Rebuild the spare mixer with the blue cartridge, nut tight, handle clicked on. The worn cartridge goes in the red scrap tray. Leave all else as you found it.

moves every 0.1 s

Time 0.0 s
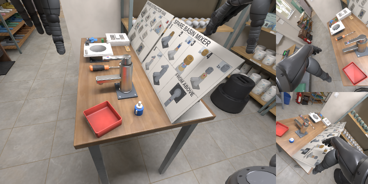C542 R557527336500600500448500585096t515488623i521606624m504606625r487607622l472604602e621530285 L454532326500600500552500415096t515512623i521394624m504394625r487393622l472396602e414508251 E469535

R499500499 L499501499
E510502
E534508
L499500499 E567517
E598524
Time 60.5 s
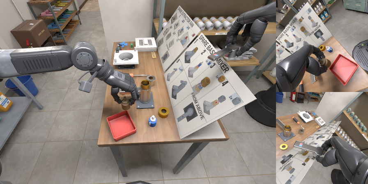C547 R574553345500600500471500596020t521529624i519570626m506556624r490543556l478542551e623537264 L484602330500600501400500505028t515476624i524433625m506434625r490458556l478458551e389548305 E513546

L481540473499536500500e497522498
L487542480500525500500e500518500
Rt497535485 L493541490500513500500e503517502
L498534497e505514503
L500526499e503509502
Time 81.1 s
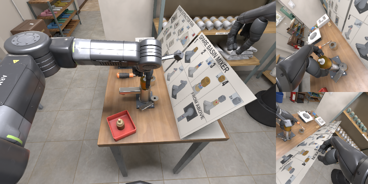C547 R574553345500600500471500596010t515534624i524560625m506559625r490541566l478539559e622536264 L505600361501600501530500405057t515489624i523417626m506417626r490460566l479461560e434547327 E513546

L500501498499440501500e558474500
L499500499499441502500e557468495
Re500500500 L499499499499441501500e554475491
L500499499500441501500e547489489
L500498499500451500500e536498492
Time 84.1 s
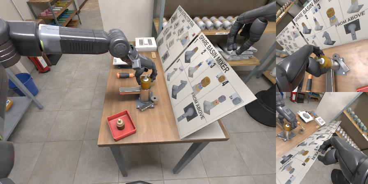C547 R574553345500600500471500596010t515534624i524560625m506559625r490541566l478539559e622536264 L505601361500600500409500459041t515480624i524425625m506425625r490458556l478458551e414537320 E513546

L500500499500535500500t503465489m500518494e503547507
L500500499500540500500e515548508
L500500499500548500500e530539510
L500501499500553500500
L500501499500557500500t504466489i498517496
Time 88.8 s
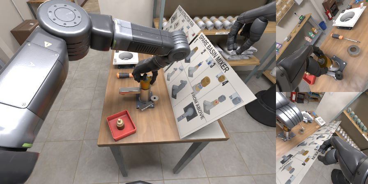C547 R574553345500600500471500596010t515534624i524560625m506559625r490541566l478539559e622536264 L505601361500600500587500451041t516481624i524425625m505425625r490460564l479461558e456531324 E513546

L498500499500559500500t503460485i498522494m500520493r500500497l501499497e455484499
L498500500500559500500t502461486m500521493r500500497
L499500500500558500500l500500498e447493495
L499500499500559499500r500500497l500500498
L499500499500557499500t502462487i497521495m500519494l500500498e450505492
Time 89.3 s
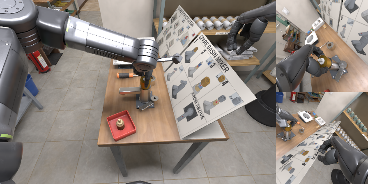C547 R574553345500600500471500596010t515534624i524560625m506559625r490541566l478539559e622536264 L505601360499600500494500400040t516480624i525425625m505425625r490460560l479461554e430526322 E513546

L499500499500554499500t502464488i497520496r500499497l500499498e460504491
L499500499500546499500t502465488m501519494l500499498
L499500499500537499500t502466489i498520495m501519494e483505496
L499500499500532499500t502467489m501518494r499499499l500499499
L500500499500532500500t502468490i498519495
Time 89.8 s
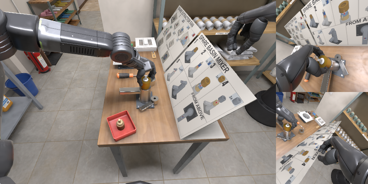C547 R574553345500600500471500596010t515534624i524560625m506559625r490541566l478539559e622536264 L505601360500600501423500436040t515480624i525425625m506425625r490459557l479459552e416529319 E513546

L500500499499533500500t502469490m500518494r500499499l500499499e491534505
L500500499499533499500i497517496m500517495r500498499e492548506
L499500499499533499500t503469491e498548506
L500500500500538500500e511547507
L500500500500546501500e527543510
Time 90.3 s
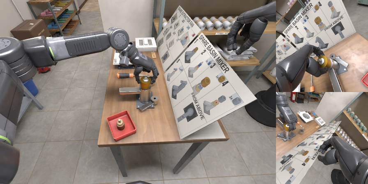C547 R574553345500600500471500596010t515534624i524560625m506559625r490541566l478539559e623536264 L506601361500600500400500495041t514481624i524426625m506425625r490457556l478458551e416552322 E513546

L499501499500551500500
L499501499500556500500
L500500499500549500500t504468490
L500500498500527500500
Lt504466490i498517496
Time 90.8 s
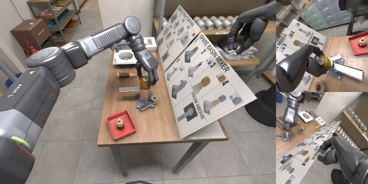C547 R574553345500600500471500596010t515534624i524560625m506559625r490541566l478539559e622536264 L505601360501600499428501569041t515482624i524426625m506426625r490457556l478458551e437558327 E513546

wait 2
Lt501479495i499510498m500510497
Lt500496500i500502500m500502500
L499500499t500501500i500499500m500499500
L499500499501496501500t500501500i500498500m500498500
L499501499501476501500t500501500i500497500m500498500e472499496
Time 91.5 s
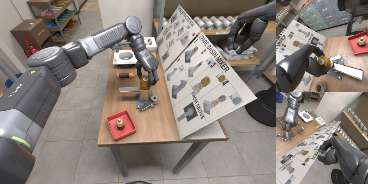C547 R574553345500600500471500596010t515534624i524560625m506559625r490541566l478539559e622536264 L505601360500600500428500569045t515484625i524425625m506424626r490457556l478458551e436558327 E513546

L499501500501454500500t500501500i500497500m500497500
L498500499500447499500t501506500i499493500m500493500r500502502l500501502e448495488
L498500498500449499500m500493500r500503504l500501503e457486488
L500499499500454499500t500504500m500496500r500502506l501502506
L500500499500458499500i500499500l500500504
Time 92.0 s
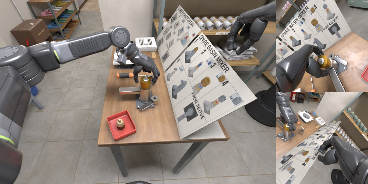C547 R574553345500600500471500596010t515534624i524560625m506559625r490541566l478539559e623536264 L505601361499600500401499489058t515490625i523417625m506417626r490460560l478460554e415554322 E513546

L500500499501461499500t500499500r500500503l500500502
L500500498501461499500r500500502l500500502
L500500498500461499500r500500502e501495500
L500500499500460500500r500500502
L500500500500456500500r500500502l500500502
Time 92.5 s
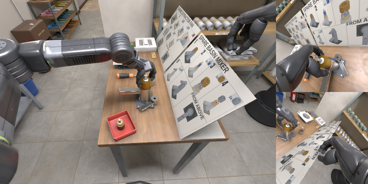C547 R574553345500600500471500596010t515534624i524560625m506559625r490541566l478539559e623537264 L505601361500600500433500425057t515489625i524417625m506417626r490459564l478460558e413549321 E513546

L500500500500450500500r500500502
L500500500500446500500
L501500500500443501500l501501501e547495512
L500500500500442501500
L500500499500440501500e557492507
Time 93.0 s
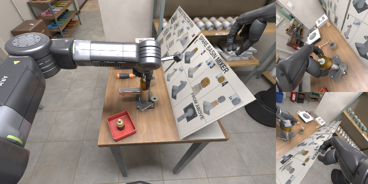C547 R574554346500600500471500596010t515534624i524560625m506559625r490541566l478539559e622537264 L505601361501600500528500404057t515489625i524417625m506417626r490459566l479461560e433548327 E513546

L500502498499441501500e557476501
L499500498499441501500e556470496
Re500499500 L499498499500440501500e554473491
L499500498499440501500e550486489
L500498499500450501500e539491489
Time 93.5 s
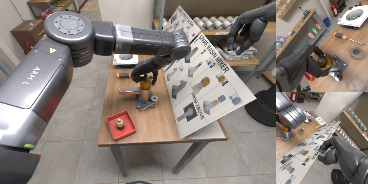C547 R574553345500600500471500596010t515534624i524560625m506559625r490541566l478539559e622537264 L505601361500600500599500483057t515489625i524417625m506417626r490460566l479461560e461536324 E513546

L500499499500473500500
hold
hold
hold
hold
Lt500499500i500502500m500502500
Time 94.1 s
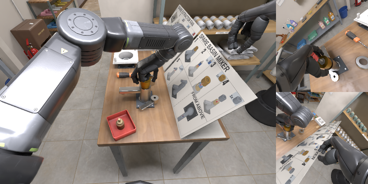C548 R574552345500600500471500596010t515534624i524560625m506559625r490541566l478539559e622536264 L505600360500600500600500507057t515489625i524417625m506417626r490460566l479461560e466535323 E513546

L499501500t500493500i500507500m500508500
Lt500488500i500512500m500512500
L499501499500504500500t500489500i500511500m500511500
L499501499500524500500t500501500i500502500m500506500
L499501499500547500500t501487497i499507498m500506497r500500499l500500499e476479501
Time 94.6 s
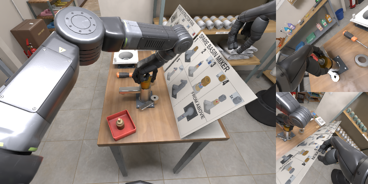C548 R574552345500600500471500596010t515534624i524560625m506559625r490541566l478539559e622536264 L505600360500600500600500500043t515484625i524425626m506426626r490460566l479461560e464534323 E513546

L500501499500557500500t502471492i498514497m500513495r500500497l500500497
L500501499500559500500t503458485i498520494m500518492l501500497e462480500
L499500499500559500500t503460486i498520495m500519493r500500497
L499500499500559499500t503460485i498522494m500521492r500500497l501499497e451487497
L499500499500559499500
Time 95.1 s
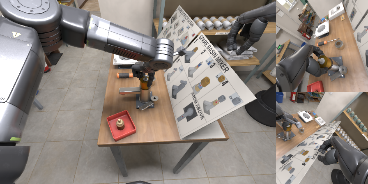C547 R574553345500600500471500596010t515534624i524560625m506559625r490541566l478539559e622537264 L505601361500600500538500408040t516481624i525426625m506426625r490460562l479461556e442525323 E513546

L500500499500559500500t503460486r500500497
L500500499500555500500t502463487i497521495m499520493r500500497l500500498e453505493
L500500498499552499500t502466489i497519496m499519494l500500498e461502491
L500500498500545499500t502468490i497518496m500517494r500499497l500500498
L500500498500538499500t502471492i497517496m500517495l500499498e481506496
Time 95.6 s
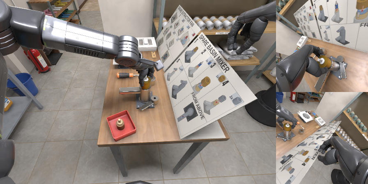C547 R574553345500600500471500596010t515534624i524560625m506559625r490541566l478539559e622537264 L505601360499600500449500414040t515481624i525426626m505426625r490460559l479460553e420526319 E513546

L500500499499533500500t502472492i497516496m500516495
L500500499499531500500t502474493m500516495r499499499e488521502
L500500499499532499500l500499499e487537505
Re500500500 L500500499499533499500t502472493r499499499e491546506
L499500498500534500500t503469491i498517496m500516494r500498499e500546507
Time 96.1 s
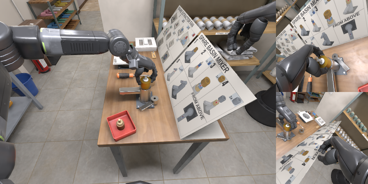C547 R574553345500600500471500596010t515534624i524560625m506559625r490541566l478539559e622537264 L506601361500600500408500461041t515482624i524426625m505426626r490458556l478459551e414540320 E513546

L499500498500538501500t503467490m500517494e509548507
L499500499500545501500i498518496e526549510
L499500499500551500500t503465489i498519496m501518494
L499501499500556500500
L499500498500552500500i498519495
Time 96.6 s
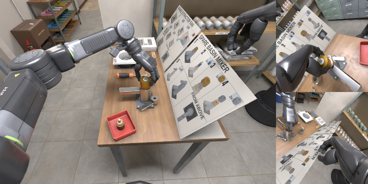C547 R574553345500600500471500596010t515534624i524560625m506559625r490541566l478539559e622537264 L506601361500600500413500550041t515481624i524426626m506426625r490457556l478458551e429559326 E513546

L499500498500530500500t503466489
L499500498500510500500t503467490i497518496m500517494
hold
Lt503468491i497516496m500516495
Lt502479496i499511498m500511497
Lt501495499i500503499m500503499
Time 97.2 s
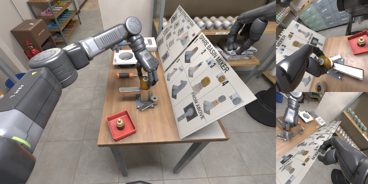C547 R574553345500600500471500596010t515534624i524560625m506559625r490541566l478539559e622537264 L506601360501600500430501571041t514482624i524426626m506426626r490457556l478458551e437559327 E513546

Lt500501500i500499500m500499500
Lt500501500i500498500m500498500
L498500499501492501500t500501500i500498500m500498500
L498501500501470501500t500501500i500497500m500498500
L499501500501452500500t501505500i500494500m500494500r500501502l500501501e450500491
L499500499500448499500t501506500i500493500m500492500r500504504l501502505e451492489
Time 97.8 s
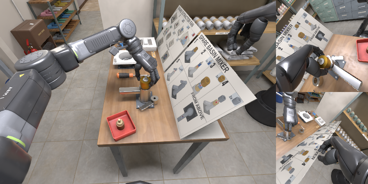C547 R574553345500600500471500596010t515534624i524560625m506559625r490541566l478539559e622537264 L505602361499600500408499539049t514486624i524422626m506422626r490457556l478459551e426559325 E513546

L499499498500451499500t501504500r500501505l500501504
L500499498500454499500i500498500m500498500r500501503l501502504e470483490
L500500499501458499500t500499500r500499504l500501505
L500500499501460499500
L500501499500461499500r500499503e496482498
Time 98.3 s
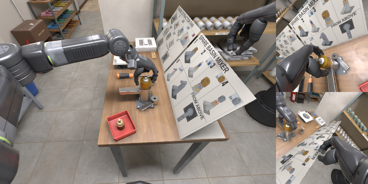C547 R574553345500600500471500596010t515534624i524560625m506559625r490541566l478539559e622537264 L505602361499600500409499458058t515489624i524417626m506417626r490459563l478461558e412552320 E513546

L500500499500461499500r500500502
L500499499500462500500
L501500499500458500500r500501501
L500500500500453500500r500501501e527491509
L500500500500448500500
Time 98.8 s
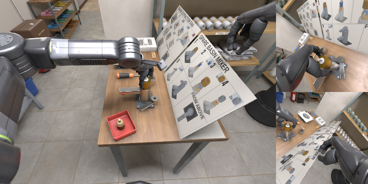C547 R574553345500600500471500596010t515534624i524560625m506559625r490541566l478539559e622537264 L505602361500600500465500406057t515489624i524417626m506417626r490459565l478461559e419546323 E513546

L500500499500444500500r500501501
L500501499500441501500e552499510
L500501499500440501500e557497507
L500501498499441501500e559482501
L500501498499441501500e556478496
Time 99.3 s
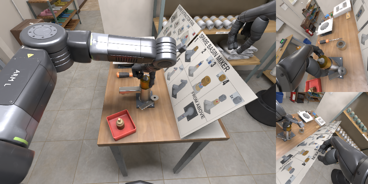C548 R574553345500600500471500596010t515534624i524560625m506559625r490541566l478539559e622537264 L505601360501600500566500425057t515489624i524417626m506417626r490460566l478461559e445541327 E513546

Re500497499 L500498499500440501500e553479492
L499501498499440501500e549488489
L500498500500450500500e537498492
L500499499500473500500
L499500499500492500500
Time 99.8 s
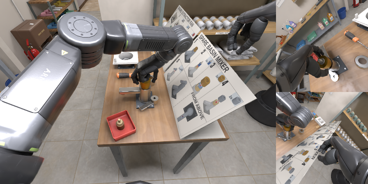C547 R574553345500600500471500596010t515534624i524560625m506559625r490541566l478539559e622537264 L505601360499600500600501506057t515489624i524417626m506417626r490460566l478461559e466537323 E513546

hold
L499501499
Lt500496500i499504500m500505500
Lt500490500i499510500m500511500
Lt500488500i500512500m500513500
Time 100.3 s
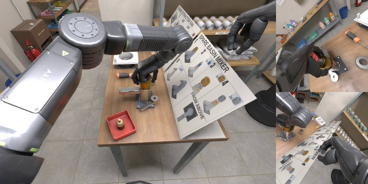C547 R574553345500600500471500596010t515534624i524560625m506559625r490541566l478539559e622537264 L505601361500600500600500507050t515486624i524421626m506421626r490460566l478461559e466537323 E513546

Lt500497500i500501500m500502499
L499501499500510500500t501484497i499506498m500506497r500499498l501500499
L499501499500532500500t503469492i498513497m500513495r500500497l501499497e485485501
L499500500500551500500t504460486i498520495m500518493
L499500500500558500500t503462487r500500497
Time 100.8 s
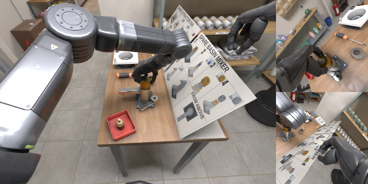C547 R574553345500600500471500596010t515534624i524560625m506559625r490541566l478539559e622537264 L505601360500600500593500464041t515481624i523424625m506425625r490460563l479460557e459532324 E513546

L498500500500558500500t503460485i498522494m499521493r500500497l500500498e458482500
L499500500500558500500l500500498
L499500500500559500500r500500497l500499498e450490497
L499500499500559499500i498522495l501499498
L499500499500558499500t503461486i498521495m501519493r500499497l500499498e448501493
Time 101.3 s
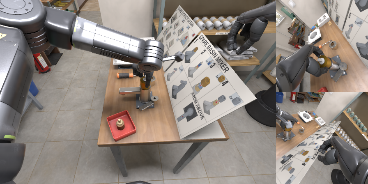C547 R574553345500600500471500596010t515534624i524560625m506559625r490541566l478539559e622537264 L505602361500600500509500400040t515480624i524425625m505426625r490460560l479459554e434527323 E513546

L499500499500555500500t503463487m501519494l500499498
L500500499500552500500t502464488i498520495r500499498e464502491
L500500499500543499500t502466489i498519496m500518495l500499498
L500500499499536499500t502467489r499499499
L500500499499533500500t502469490i497518496m500517494r499499499
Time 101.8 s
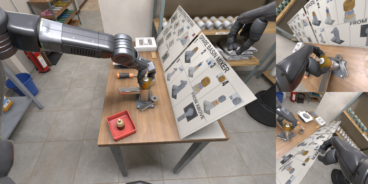C547 R574553345500600500471500596010t515534624i524560625m506559625r490541566l478539559e622537264 L505601361499600501429500430041t515480624i525425625m506425626r490459557l478458551e417529319 E513546

L500500499499531499500t502470491i497517496
L500500499500532499500t503471491r500499499e491535505
L500500499500533500500t503470491m500516495e494545506
L500500498500534500500t503468490e502547507
L500500498500540500500t503466489i498518496m500517494e514548508
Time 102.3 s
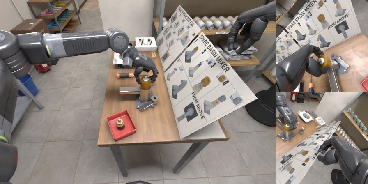C547 R574553345500600500471500596010t515534624i524560625m506559625r490541566l478539559e622536264 L505601360500600500401500483041t515481624i524425625m505426625r490458556l478458551e414547321 E513546

L500500499500546501500e529540510
L499500499500552501500
L500500498500557500500
L500500498500547500500
L499500497500523500500t500464488i499519495r500499500
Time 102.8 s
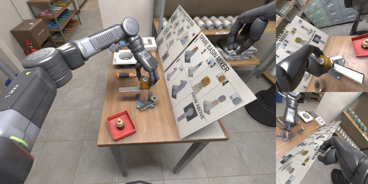C547 R574553345500600500471500596010t515534624i524560625m506559625r490541566l478539559e622536263 L505601361501600500426501567040t520481624i523425625m504427625r490457556l478458551e435558326 E513546

Lt496464488m502515495
hold
Lt493464488i498518496
Lt496481496i499509499m501508498
Lt501500500i499500500m499500500
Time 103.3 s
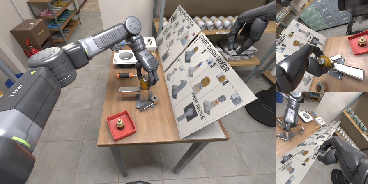C547 R574553345500600500471500596010t515534624i524560625m506559625r490541566l478539559e622536263 L506601360501600500429501570040t520482624i523426625m505427625r490457556l478458551e437558327 E513546

Lt501501500i500499500m499500500
Lt501501500i500498500m500499500
Lt501501500i501498500m500498500
Lt500501500i500497500m500498500
L499495500t498508500i500492500m501491500r500502503l500502503
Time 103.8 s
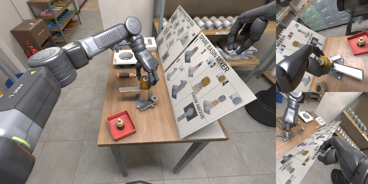C547 R574553345500600500471500596010t515534624i524560625m506559625r490541566l478539559e622537264 L505601360500600500430500571046t521485625i524423625m504424625r490457556l478458551e437558327 E513546

L499484500t496512500i500487500m502486500r500501503
L500476501501497500500t496515500i500483500m502483500r500502506l501502506e499484501
L502474505500493500500t496515500i500483500m501484500l500500504
L504484513500486500500i500490500m501490500l500500503
L507499522500479500500i500497500r500500502l500500502
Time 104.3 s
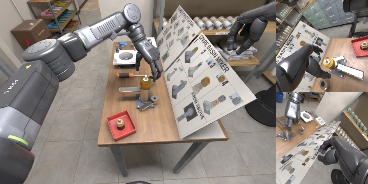C547 R574553345500600500471500596010t515534624i524560625m506559625r490541566l478539559e622537264 L506591364500600500422500563088t516504625i523401625m506403626r490459562l478460557e438553327 E513546

L507512528500469500500r500500502
L507518528501460500500r500500502l500500502e485506499
L506520524501455500500t500499500r500500502e476503497
L506519521501454500500l501500501
L506520520501454499500r500501501
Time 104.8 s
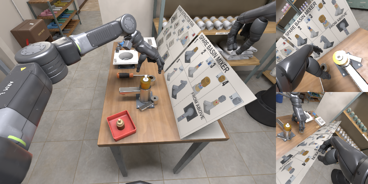C547 R574553345500600500471500596010t515534624i524560625m506559625r490541566l478539559e622537264 L510599376499600499400499503089t515505625i523402626m506401626r490459565l478460559e431554326 E513546

L506521520501455499500
L506524521501457499500l500501501
L508528522501460499500e513494502
L507530521501467500500
L505525516501478500500
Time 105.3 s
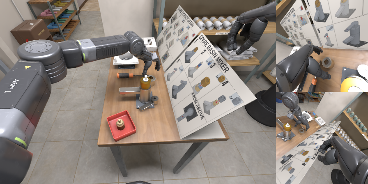C547 R574553345500600500471500596010t515534624i524560625m506559625r490541566l478539559e622537264 L514613390500600499431499428088t515505625i523402626m506401626r490460566l479461560e434553327 E513546

L503519509501488500500
L500509503
hold
hold
hold
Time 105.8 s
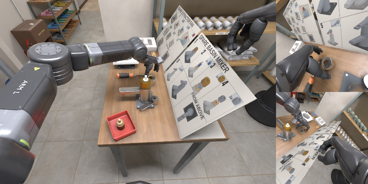C547 R574553345500600500471500596010t515534624i524560625m506559625r490541566l478539559e622537264 L515618392500600500439500421088t515505625i523402626m506401626r490460566l479461560e438555327 E513546

L500510499t500496500i500504500m500505500
L500519500t500491500i500510500m500510500
L500523500t500490500i500511500m500512500
L500520500t500491500i500510500m500512500
L500513499t500491500i500511500m500512500
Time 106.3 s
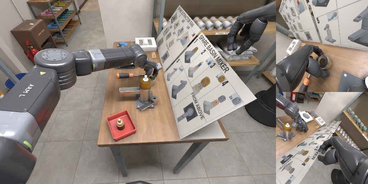C547 R574553345500600500471500596010t515534624i524560625m506559625r490541566l478539559e622537264 L515626392500600500438500421069t515496625i523412626m506412626r490460566l479461560e439560327 E513546

Lt500491500i500511500m500512500
Lt500491500i500511500m500510500
Lt500491500i500505500m500506500
Lt500499499i500501499m500502499
L499500499t500490499i500504499m500505498r500499498l500499498
